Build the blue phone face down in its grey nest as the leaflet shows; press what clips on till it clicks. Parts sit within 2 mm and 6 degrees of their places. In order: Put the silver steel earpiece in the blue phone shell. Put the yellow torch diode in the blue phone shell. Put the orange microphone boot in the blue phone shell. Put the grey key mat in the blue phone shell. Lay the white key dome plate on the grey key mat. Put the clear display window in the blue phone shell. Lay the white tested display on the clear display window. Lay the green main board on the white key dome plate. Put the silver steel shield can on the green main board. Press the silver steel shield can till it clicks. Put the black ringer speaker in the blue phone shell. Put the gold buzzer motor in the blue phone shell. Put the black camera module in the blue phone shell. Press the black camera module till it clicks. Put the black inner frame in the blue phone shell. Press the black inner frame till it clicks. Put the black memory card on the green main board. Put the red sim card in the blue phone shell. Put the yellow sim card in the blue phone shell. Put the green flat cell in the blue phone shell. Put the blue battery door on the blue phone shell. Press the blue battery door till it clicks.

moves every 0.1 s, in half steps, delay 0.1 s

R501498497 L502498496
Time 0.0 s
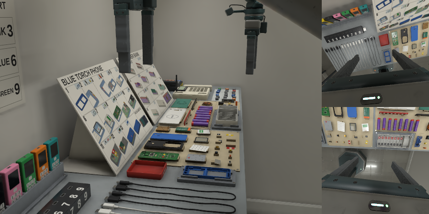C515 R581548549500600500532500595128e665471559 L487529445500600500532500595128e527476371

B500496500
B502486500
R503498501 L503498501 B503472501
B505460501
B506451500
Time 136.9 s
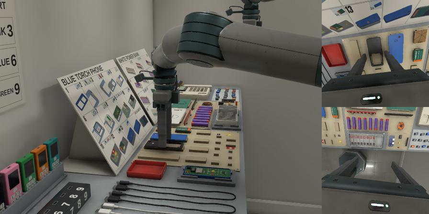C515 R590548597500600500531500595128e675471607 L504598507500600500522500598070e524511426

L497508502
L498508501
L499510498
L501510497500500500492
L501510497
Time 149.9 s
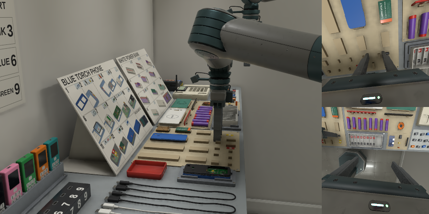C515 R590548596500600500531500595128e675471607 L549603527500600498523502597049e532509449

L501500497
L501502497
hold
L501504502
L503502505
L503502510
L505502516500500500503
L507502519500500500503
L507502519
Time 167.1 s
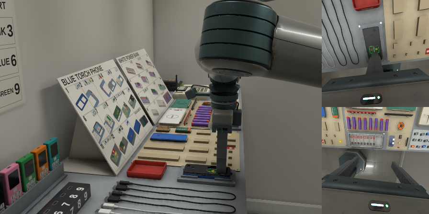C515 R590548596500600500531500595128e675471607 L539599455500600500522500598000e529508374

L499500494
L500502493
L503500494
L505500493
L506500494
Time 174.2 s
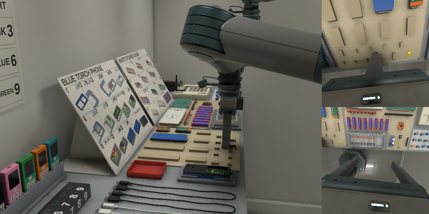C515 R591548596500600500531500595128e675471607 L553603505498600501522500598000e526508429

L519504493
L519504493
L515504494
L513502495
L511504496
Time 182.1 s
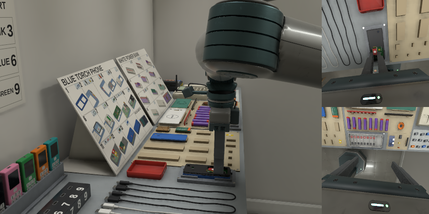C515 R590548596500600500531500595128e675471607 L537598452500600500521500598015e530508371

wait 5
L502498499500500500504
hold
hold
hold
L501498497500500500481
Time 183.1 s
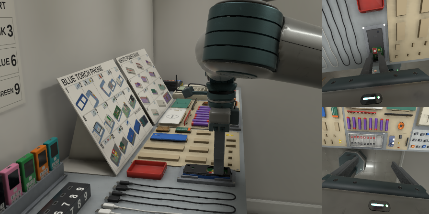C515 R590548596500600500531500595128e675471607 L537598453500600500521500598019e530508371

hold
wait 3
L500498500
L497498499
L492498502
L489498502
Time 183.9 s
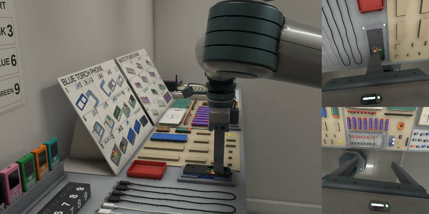C515 R590548596500600500531500595128e675471607 L537598453500600500521500598000e530508371

L489500502
L496504500
L499508498
L502510499
L502510499
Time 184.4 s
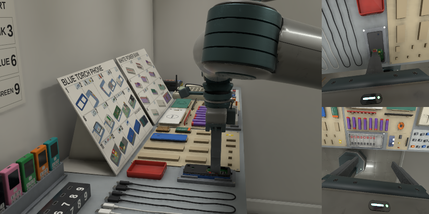C515 R590548596500600500531500595128e675471607 L535598453500600500521500598000e529509371

L502508499
L501508497
L502498499
hold
hold
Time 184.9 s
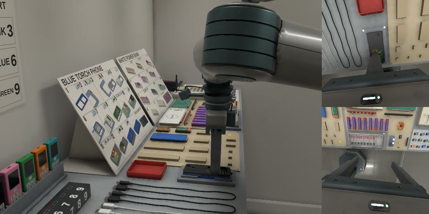C515 R591548596500600500531500595128e675471607 L535599453500600500521500598000e529509372

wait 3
L501500497
hold
hold
L503502501
hold
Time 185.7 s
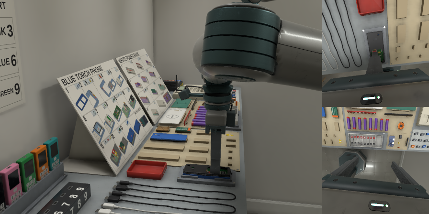C515 R590548596500600500531500595128e675471607 L535599453500600500521500598000e529509372

L501500502
L498500501
L496500498
L497500495
L499500494
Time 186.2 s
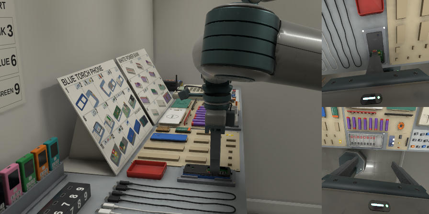C515 R590548597500600500531500595128e675471607 L535599454500600500521500598000e529509372

L500502493
L503500494
L506500494
L507500496
hold
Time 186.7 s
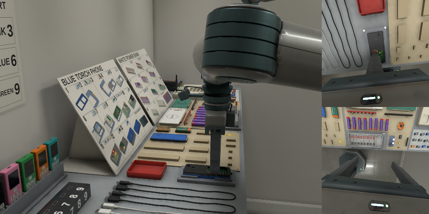C515 R590548596500600500531500595128e675471607 L535600453500600500521500598000e529510371

L506500499
L505500501
L505500504
hold
L500500504
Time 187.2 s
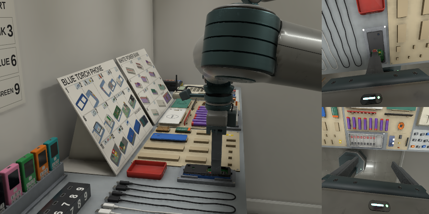C515 R590548596500600500531500595128e675471607 L536600453500600500521500598000e529510371

hold
L497500499
L498500497
hold
hold
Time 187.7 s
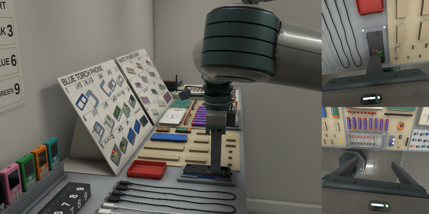C515 R590548597500600500531500595128e675471607 L536600453500600500521500598000e529510372

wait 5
L501496497
L501492497
L501482497
L504474502
L509468520
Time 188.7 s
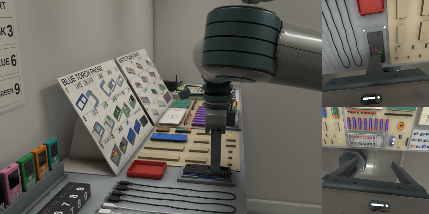C515 R590548596500600500531500595128e675471607 L535599453500600500521500598000e529509371

L515468547501502502540
L524470578500502500540
L533476601500500500537e478474610
L538482617e479476628
L543486623e484480636
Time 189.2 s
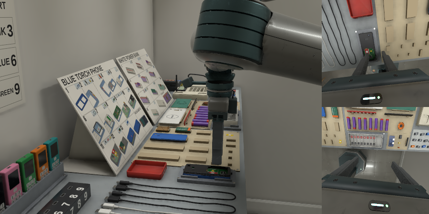C515 R590548596500600500531500595128e675471607 L539593464500600500522500598049e527505382

L543490626e490486638
L543492626
L543494626
L543496626
L543498626e514504633
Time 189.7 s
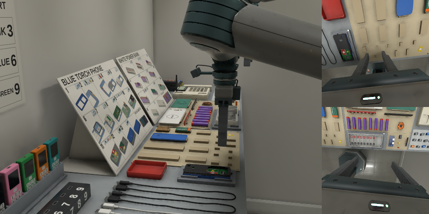C515 R590548597500600500531500595128e675471607 L547591489500600499521501598049e525502411

L543500626e522506633
L543502626e527510630
L543504626e532514627
L542508624e537518624
L540510620
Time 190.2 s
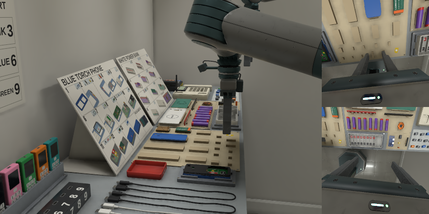C515 R590548597500600500531500595128e675471607 L555591516500600499521501598049e530503438

L533516601
L526520577
L516524544
L507522519
L503516505
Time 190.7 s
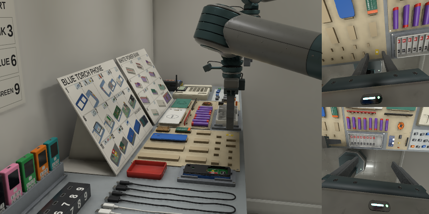C515 R590548597500600500531500595128e674471607 L561595536500600499521501598049e536507457

hold
hold
hold
hold
hold
hold
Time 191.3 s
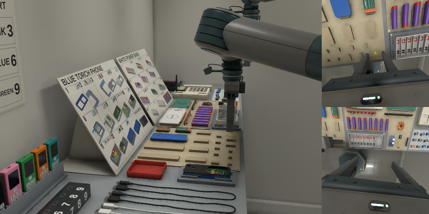C515 R590548597500600500531500595128e675471607 L562597536500600500521500598049e537509458

hold
L490498503501510502460
L479500508501520502460
L469502511501530502469
L466508513502534503500
L473516509502526503500
L486522504
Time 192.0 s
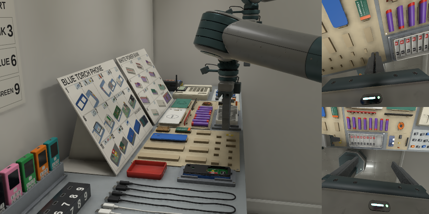C515 R590548597500600500531500595128e675471607 L558598538500600500532500595004e536511458

L496524500
L502520499
L502514499
L501510497500500500500
hold
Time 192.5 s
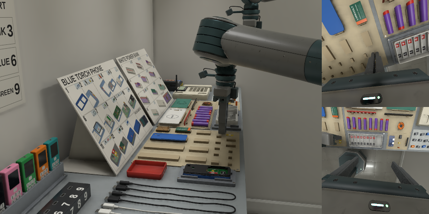C515 R590548597500600500531500595128e675471607 L556602539498600501540500591004e536514458

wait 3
L503502498
hold
L505504497
L509504495
L512504493500496500500
L513502490500490500500
L515502489499486498500
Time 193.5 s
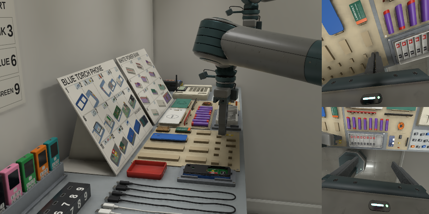C515 R590548597500600500531500595128e674471607 L556603539498600501540500592004e536514458

L516504488499482498500
L514504488500478500500
L512504489500476500500
L515504489500480500500
L517504490500486500500
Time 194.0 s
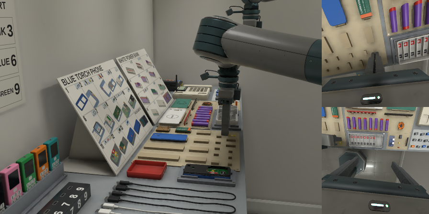C515 R590548597500600500531500595128e675471607 L558603538498600501528500596004e536514458

L518502492500492500500
L520502491
L521502492
L517502493
L518502494
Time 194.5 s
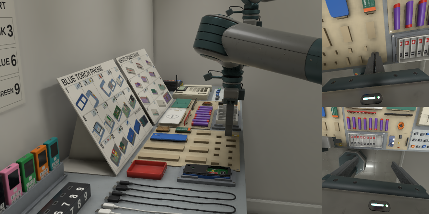C515 R590548597500600500531500595128e675471607 L561603536498600501522500598004e536513458

L513502495
hold
hold
L505502497
hold
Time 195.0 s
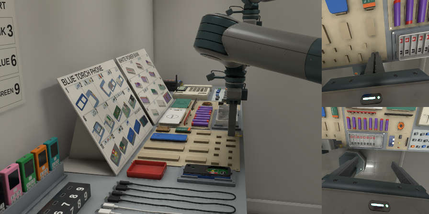C515 R590548597500600500531500595128e675471607 L563603536498600500522500598004e536512459

hold
L501496497
L502492496
L502486499
L502480499
L501480497
L505484497500500500521
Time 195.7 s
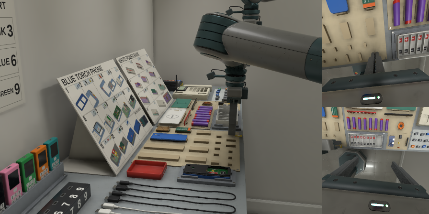C515 R590548597500600500531500595128e675471607 L563602536498600500522500598004e536511458

L521488492
L542490489499500498500
L555496487
L555502487501500497500
L538512490
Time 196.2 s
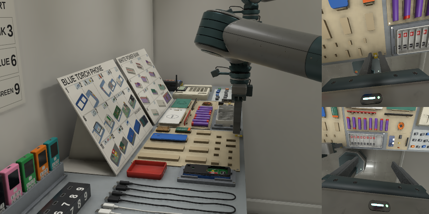C515 R590548597500600500531500595128e675471607 L567600535499600500522500598025e537510459

L521518492
L509518495
L502516496499500498496
L502512499
L502508499500500500500
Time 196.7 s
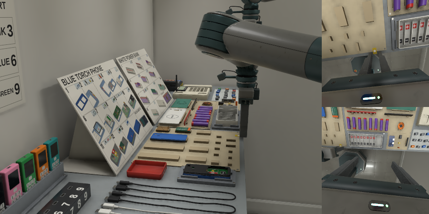C515 R590548597500600500531500595128e674471607 L573603534500600500522500598023e537511460

hold
hold
hold
hold
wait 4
L501498497500500500492
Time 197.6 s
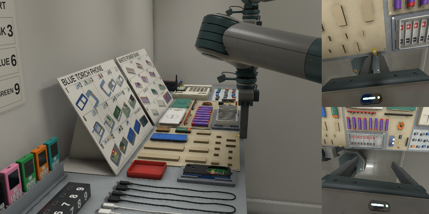C515 R590548597500600500531500595128e674471607 L573604534500600500522500598021e537512460

hold
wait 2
L501496497
L501492497
L501486497
L502476496
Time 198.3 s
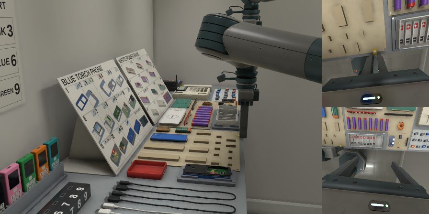C515 R590548597500600500531500595128e674471607 L573603534500600500522500598014e537512460

L495470484
L485464462
L472464431e474470434
L456466401e464468405
L449472379
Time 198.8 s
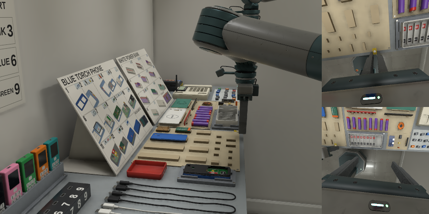C515 R590548597500600500531500595128e674471607 L570597527500600500522500598014e535508455

L443478369
L443482366
L442484365e469488359
L442486365e477490356
L442488365e485492354
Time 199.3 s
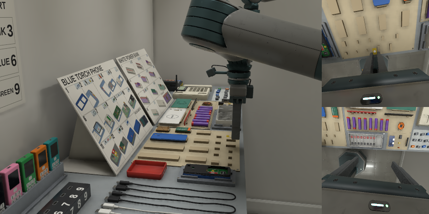C515 R590548597500600500531500595128e675471607 L558593501500600501522499598014e527504428

L442492365
L442494365
L442498365
L441502366e514516353
L448508378e520516366
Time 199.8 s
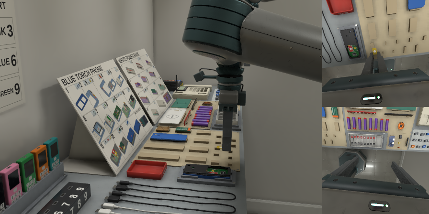C515 R590548596500600500531500595128e675471607 L546592474500600501522499598014e525504397

L457514398498502501500
L470520427
L483524459
L493522481
L499518494
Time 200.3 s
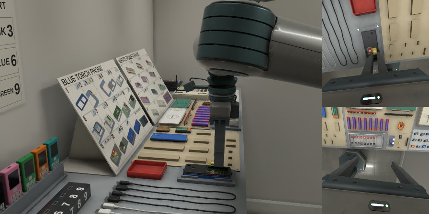C515 R590548596500600500531500595128e675471607 L538595458500600500522500597014e528508375

L501510497
hold
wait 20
L503496498
L502498496
L502500496
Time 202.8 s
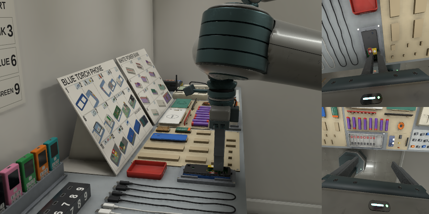C515 R590548596500600500531500595128e675471607 L538598457500600500522500597014e528509375

hold
hold
hold
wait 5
L502498499500500500504
hold
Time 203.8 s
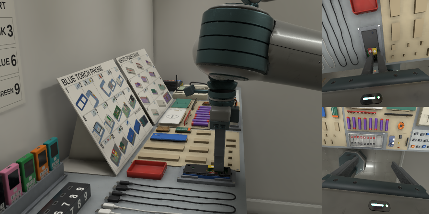C515 R590548596500600500531500595128e675471607 L538598457500600500522500597014e528509375

hold
hold
L501500497500500500481
hold
hold
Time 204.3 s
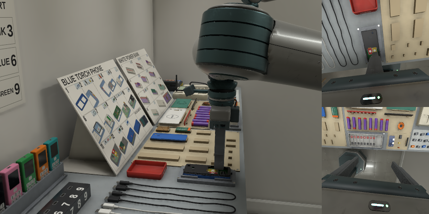C515 R590548596500600500531500595128e675471607 L538598457500600500522500597000e528509375

hold
L499498498
hold
L497496499
L493496500
L488498500
L491502501
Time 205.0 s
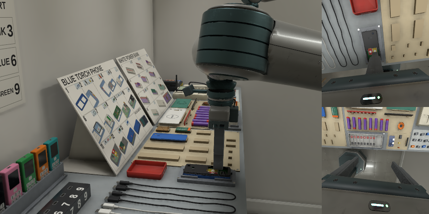C515 R590548596500600500531500595128e675471607 L538598457500600500522500597000e528509375

L496506500
L499508498
L501510497
L501508497
L502508499
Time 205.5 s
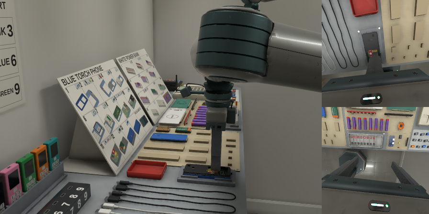C515 R590548597500600500531500595128e675471607 L536599457500600500522500597000e528510375

L502506499
L502498499
hold
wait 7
L501496497
L501490497
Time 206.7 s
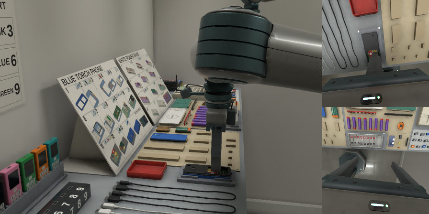C515 R590548596500600500531500595128e675471607 L536600457500600500522500597000e528511376

L501482497
L501474502
L499468522
L492468551500500500540
L486472584500500500540
